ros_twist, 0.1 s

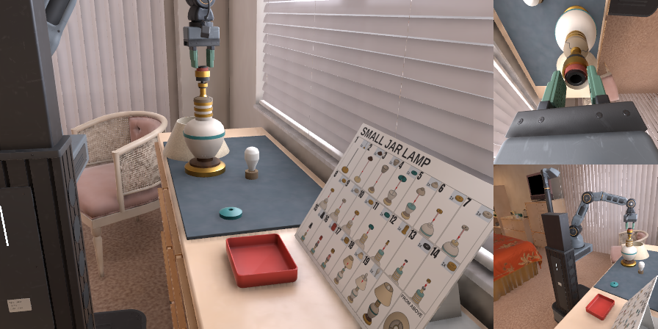R 240 -447 350, 0 0 -100, -23 97 0, 36. Base. Camera -1107 -350 498, 93 -16 -33, -17 -99 0

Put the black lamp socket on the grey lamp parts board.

twist: {linear: {x: 0.000, y: 0.000, z: 0.000}, angular: {x: 0.04, y: -0.01, z: -1.88}}
gripper: {position: 0.036}
cmd_vel: {linear: {x: 0.000, y: 0.000}, angular: {z: 0.00}}
